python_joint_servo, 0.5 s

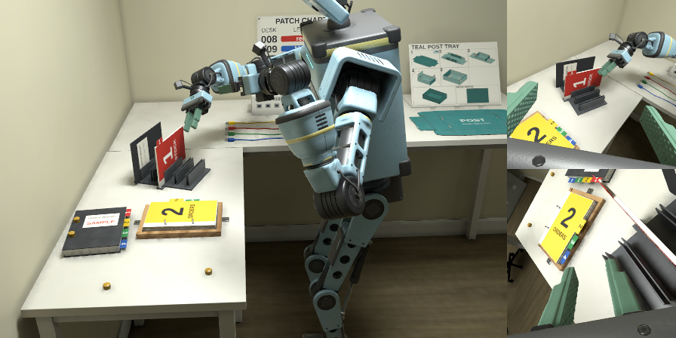R joints 66 44 -59 100 -85 52 0, 505 -92 1034, 21 78 -58, 70 -54 -47, 31. L joints 28 51 34 136 -71 83 -7, 322 286 1284, 54 -78 -32, -83 -55 -5, 110. Torso joints 508. Base. Camera 317 1637 1692, -1 -90 -43, -100 3 -2
right.servo_j([1.151, 0.761, -1.036, 1.742, -1.477, 0.901, 0.007])
right.gripper.move(0.031)
left.servo_j([0.496, 0.895, 0.596, 2.374, -1.243, 1.448, -0.125])
left.gripper.move(0.110)
torso.move(0.508)
base.move(0.000, 0.000, 0.000)

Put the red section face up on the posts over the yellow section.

right.servo_j([1.290, 0.771, -1.053, 1.637, -1.480, 1.133, -0.301])
